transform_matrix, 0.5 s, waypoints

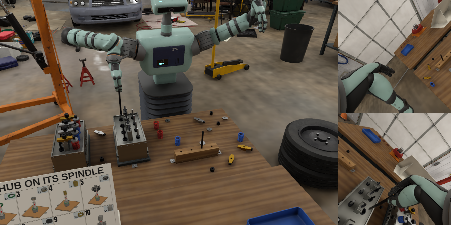R 465 -319 311, 0 0 -100, 99 -14 0, 0, tips 13 34 105, 20 46 106, 5 43 105. L 458 317 536, 0 0 -100, -100 0 0, 81, tips 13 10 103, 18 -89 104, 3 -90 105. Base. Camera 1517 -355 834, -82 21 -53, 25 97 -1
right matrix: 0.144 0.990 0.005 0.465 0.990 -0.144 0.000 -0.319 0.000 0.005 -1.000 0.311; gripper: 0.000; thumb: 0.013 0.034 0.105; index: 0.020 0.046 0.106; middle: 0.005 0.043 0.105
left matrix: -0.001 -1.000 0.002 0.458 -1.000 0.001 0.001 0.317 -0.001 -0.002 -1.000 0.536; gripper: 0.081; thumb: 0.013 0.010 0.103; index: 0.018 -0.089 0.104; middle: 0.003 -0.090 0.105
base: 0.000 0.000 0.000

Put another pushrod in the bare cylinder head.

right matrix: 0.145 0.989 0.005 0.463 0.989 -0.145 0.000 -0.325 0.001 0.005 -1.000 0.209; thumb: 0.013 0.040 0.102; index: 0.019 0.042 0.104; middle: 0.005 0.041 0.104
left matrix: -0.001 -1.000 0.002 0.458 -1.000 0.001 0.001 0.316 -0.001 -0.002 -1.000 0.536
